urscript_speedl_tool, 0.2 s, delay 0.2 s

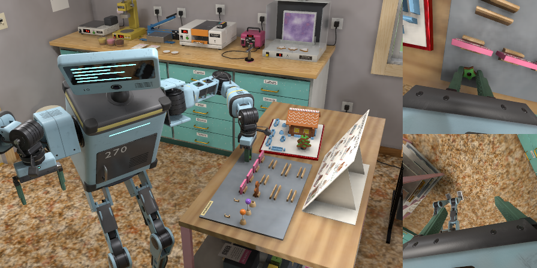R -524 751 1008, 0 100 0, -83 0 -56, 110. L 171 991 1548, 1 100 0, -37 0 -93, 30. Base. Camera 1012, -2 49 87, 100 4 0

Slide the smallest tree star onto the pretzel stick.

speedl(in_tool([0.000, 0.000, 0.000, 0.00, 0.00, 0.00]), a=5) # right
rq_move(0) # right
speedl(in_tool([0.030, -0.024, -0.075, 0.00, 0.00, 0.07]), a=5) # left
rq_move(254) # left
set_base([0.000, 0.000, 0.00])
